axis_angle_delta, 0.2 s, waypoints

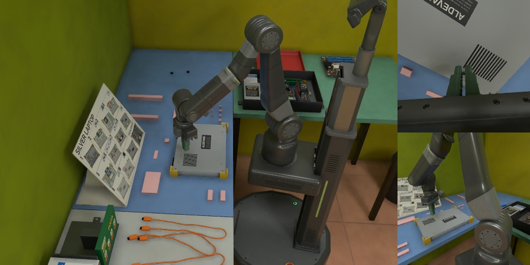R 427 168 66, -1 0 -100, -72 70 0, 5. Base. Camera 95 1314 1151, 18 -74 -65, -97 -24 0

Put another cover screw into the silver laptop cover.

position: 0.7 5.4 0.0; rotation: 0.08 0.01 1.00 5.8; gripper: 0.7
base: 0.0 0.0 0.0
